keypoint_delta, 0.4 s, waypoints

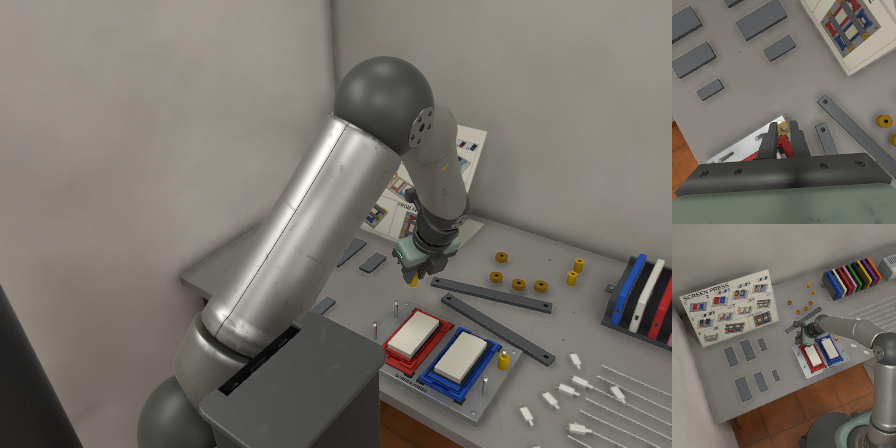R 116 664 825, -16 91 37, 90 -1 43, 16. Camera 757, -3 55 84, 100 5 0

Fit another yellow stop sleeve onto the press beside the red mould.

R468504468497500496487500496
